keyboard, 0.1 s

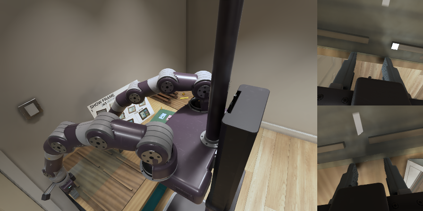R -341 845 703, -1 100 0, -83 0 56, 50. L -524 843 429, -1 100 0, 83 1 -56, 50. Base. Camera 870, -6 60 80, 100 9 0

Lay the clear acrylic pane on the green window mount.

R> a2 s2 L> d1 w2
